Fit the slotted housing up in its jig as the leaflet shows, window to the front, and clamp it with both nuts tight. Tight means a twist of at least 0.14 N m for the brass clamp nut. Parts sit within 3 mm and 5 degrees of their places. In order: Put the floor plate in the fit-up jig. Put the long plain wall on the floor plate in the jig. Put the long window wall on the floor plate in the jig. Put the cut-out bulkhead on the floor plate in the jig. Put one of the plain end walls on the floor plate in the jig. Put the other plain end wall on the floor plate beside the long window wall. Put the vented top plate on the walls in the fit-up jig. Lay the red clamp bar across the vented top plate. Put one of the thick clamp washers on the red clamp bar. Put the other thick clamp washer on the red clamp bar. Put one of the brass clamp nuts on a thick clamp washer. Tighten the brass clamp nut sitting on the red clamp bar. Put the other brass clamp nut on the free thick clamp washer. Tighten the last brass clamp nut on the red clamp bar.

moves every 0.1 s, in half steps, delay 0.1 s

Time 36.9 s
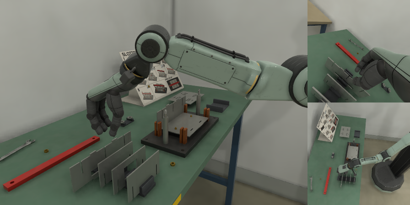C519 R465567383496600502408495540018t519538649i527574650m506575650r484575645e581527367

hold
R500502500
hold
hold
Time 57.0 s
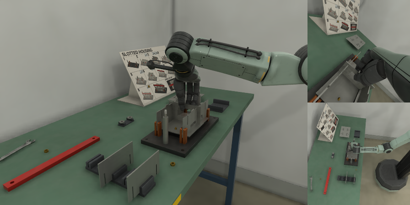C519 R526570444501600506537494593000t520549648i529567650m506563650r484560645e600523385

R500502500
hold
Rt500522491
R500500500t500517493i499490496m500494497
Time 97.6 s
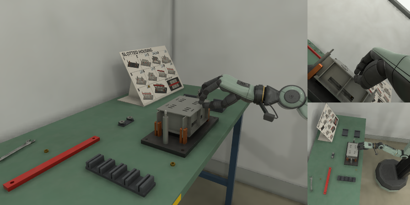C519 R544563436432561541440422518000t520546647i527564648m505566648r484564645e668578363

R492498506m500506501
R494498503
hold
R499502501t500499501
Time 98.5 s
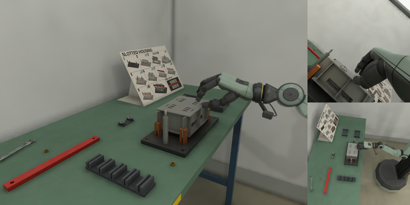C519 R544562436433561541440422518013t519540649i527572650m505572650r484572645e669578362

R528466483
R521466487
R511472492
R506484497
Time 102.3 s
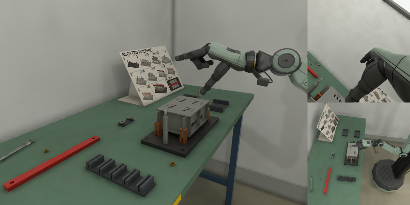C519 R523537426428561534439422512082t519487648i520625648m508553590r487548580e648560368

B558502542
B558502542
B556502541
B552502537
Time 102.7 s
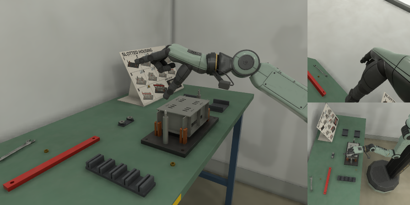C519 R488537412424561523438422503082t519487648i520625648m508553590r487548580e623560372

B546502533
B539501527
B530501520
B520501515
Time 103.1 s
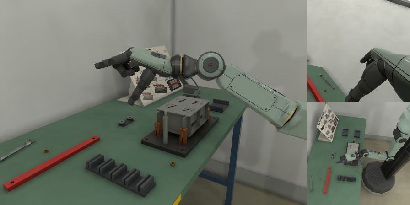C519 R469537402423561517438422498082t519487648i520625648m508553590r487548580e606560373

R504498501 B510501507
hold
hold
hold
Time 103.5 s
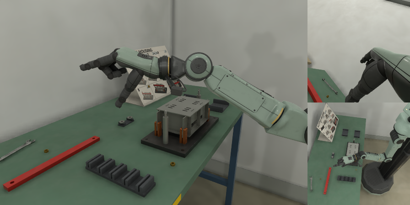C519 R465537399422561516438422497082t519487648i520625648m508553590r487548580e603560373

hold
hold
hold
hold
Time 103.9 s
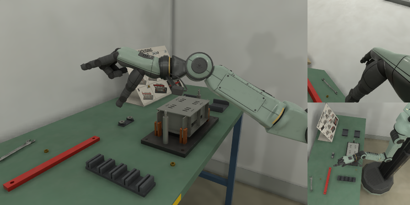C519 R465537400422561516438422497082t519487648i520625648m508553590r487548580e603560373

R487514499496504493500t500502501i500498501 B500500500
R469532497492510483500t500505501i500494501
R452546497489516475500t500508501i500492501
R445554499484518470500t500511501i500491501
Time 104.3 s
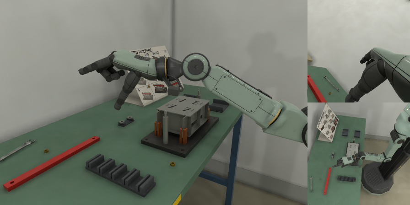C519 R460542399428568517432427503077t520490648i520620650m508553590r487548580e597560375

R439560499483522466500t500509500i500491500
R435566497482524462500t500506500i500490500
R431570499480524460500t500503498i500490500
R428572499480524460500t500503499i500490495
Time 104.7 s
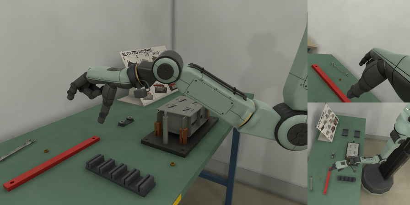C519 R448557399452586516417449525059t520502650i520607650m508553590r487548580e576558378

R432570497482524462500t500507500i500489489
R436566499483522466500t500508499i501490484
R442562499486520469500t500509494i502492486
R449562500486516472500t500510487i502492492
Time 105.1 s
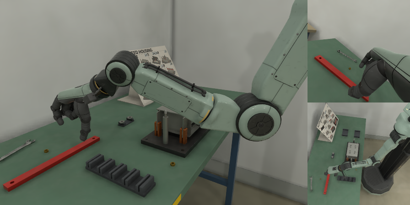C519 R434573399480597509414478545043t520510648i521591635m508553590r487548580e553549378

R456560499487514476500t502510483i501497497
R469556500492510483500t502510486i501497499
R483546500496506490500t501509492i500498500
R494528500t499503502i500494499m500500499r500500499
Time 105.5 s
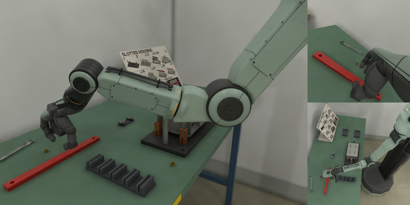C519 R426586398497600502416496555026t522524630i523586630m508553590r487548580e540542379

Rt500497501i500499500r499500500
Rt501499499
R500500500t501501497
Rt500503498m500500501
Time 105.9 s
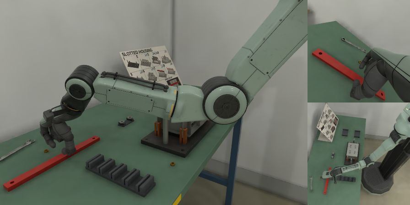C519 R426588398497600502417497555024t522525629i523584630m508553589r486548580e540542379

R500508500t500504499i500497500m500499500r501500500
R500518500t501511497i502489496m500500497r501500497
R500528500499498501500t500501500i500501500m501500500r501500500
R499532501m500500501r500500501
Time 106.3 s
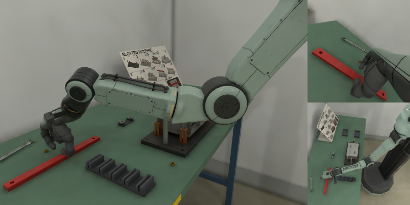C519 R426590398497600502416497555013t523533627i524577628m508552588r487549578e541542379

R500532500
R500526500
R500520500
R501516501
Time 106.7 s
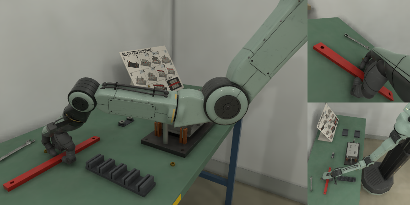C519 R426597398497600501416497554021t522528628i523584630m508552589r487549580e541542379

R501516501t500500501
R500518500
R500516500501500499500
Ri500500501
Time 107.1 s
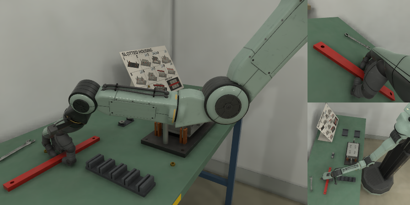C519 R426597398496600501416496554020t522529627i523584630m508552589r487549580e541542379

R501516501
Rt500502502i500498501
Rt500504501i500496501
Ri500495500
Ri500495500
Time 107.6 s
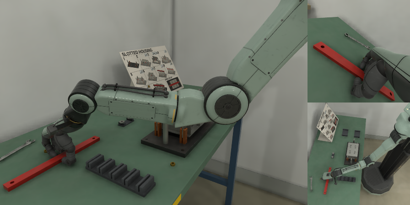C519 R426597398496600502416496554017t522531628i523581630m508552589r487549580e541542379

Rt500502501i500496500
Rt500502501i500496501
Rt500502501i500496501
Rt500503501i500496501
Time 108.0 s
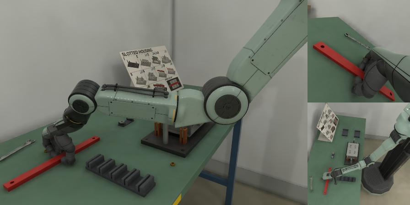C519 R425597398496600502416496554011t522534628i524576630m508552589r487549580e541542379

Rt500501500i500499499
Rt501507498i501494497m500500497r500500497
Rt501512496i502488495m500500496r500500496
Rt502513496i503486494m500500496
Rt502514495i503485493m500500496r500500497
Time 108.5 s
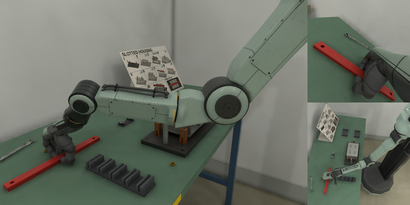C519 R426597398496600502416496554009t522535627i524576630m508552585r487549576e541542379

Rm500500496r500500497
R501506501m500500496r500500497
R504486501m500500496r500500497
R516460507m500500496r500501497
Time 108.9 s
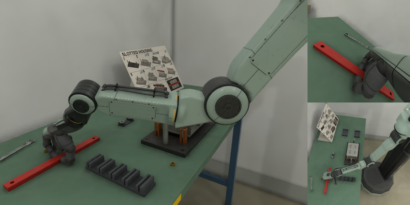C519 R426597398497600502416497554009t523536628i524576630m508552581r487549573e542543379

R533430516
R554414525t501514493m500501497r500501497
R569426532500502500500
R575442535500502500500
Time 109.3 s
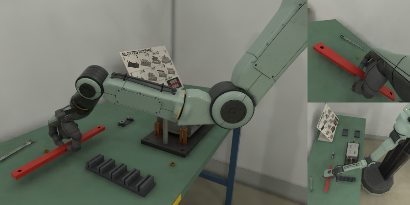C519 R435584402497600502416496554009t523536628i524575630m508553577r487550569e550548380

R575452538m500501499r499502499
R576452537
R581452538500502500500
R582452537
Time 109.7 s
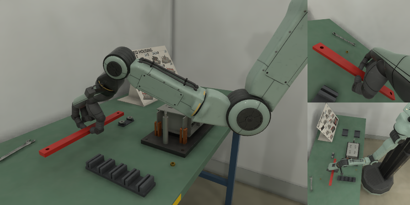C519 R454574411496600502417496556010t522536628i524575630m508554575r486552568e561553382

R582456537
R582458540
R582460540499502499500
R583462541
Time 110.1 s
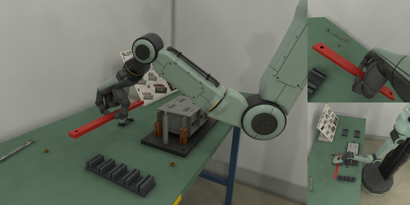C519 R470567419496600502417496556010t522536628i524575630m508554575r486552568e571556383

R585466540
R586468541
R586470541501502499500
R588474540
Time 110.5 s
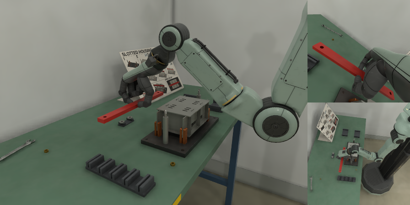C519 R488561427496600502418496557010t522536628i524575630m508554575r486552568e581558384

R588478540
R589478541
R588478542499502499500
R586482541
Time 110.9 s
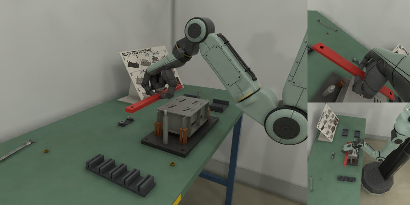C519 R508558436496600502418496557010t522536628i524575630m508554575r486552568e589559383

R588486540501502499500
R578492535
R558504527
R535508516
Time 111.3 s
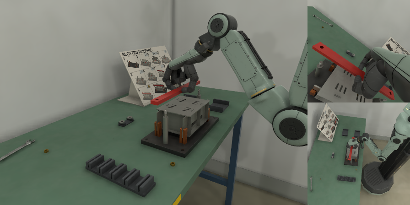C519 R525557444496600502419496558010t522536628i524575630m508554575r486552568e594560380

R516504507
hold
hold
hold
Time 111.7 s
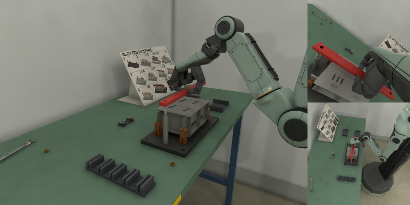C519 R528558446497600502419496558010t522536628i524575630m508554575r486552568e595560380

hold
R497506497496496499500
R496516496493492499500
R497512497
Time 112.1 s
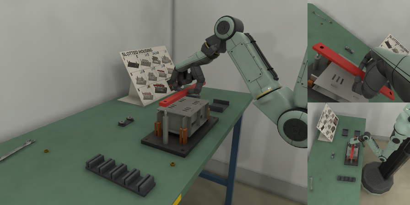C519 R528560445498600500418498557010t522536628i524575630m508554575r486552568e595560380

hold
hold
hold
hold
